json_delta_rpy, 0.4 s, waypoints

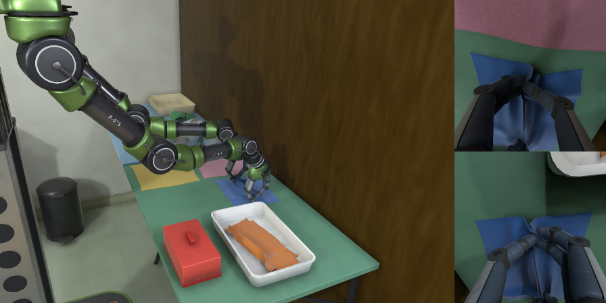R 721 -89 820, -2 0 -100, -100 0 2, 0, tips 0 4 142, 12 18 145, -12 14 146. L 720 86 820, -2 1 -100, 100 0 -2, 0, tips 0 -3 141, 12 -16 146, -12 -21 144. Base. Camera 125 -1111 1523, 38 83 -40, 92 -40 3

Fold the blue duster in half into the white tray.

{"right": {"position": {"x": -0.2, "y": -0.1, "z": 36.5}, "rotation": {"roll": -0.1, "pitch": -0.1, "yaw": 0.0}, "thumb": {"thumb_x": 0.0, "thumb_y": 14.4, "thumb_z": -9.0}, "index": {"index_x": 0.0, "index_y": -7.6, "index_z": -2.3}, "middle": {"middle_x": 0.0, "middle_y": -17.1, "middle_z": -6.7}}, "left": {"position": {"x": 2.4, "y": 0.6, "z": 36.8}, "rotation": {"roll": -0.5, "pitch": 0.0, "yaw": 0.5}, "thumb": {"thumb_x": 0.0, "thumb_y": -13.4, "thumb_z": -7.7}, "index": {"index_x": 0.0, "index_y": 14.8, "index_z": -5.3}, "middle": {"middle_x": 0.0, "middle_y": 8.7, "middle_z": -2.7}}}
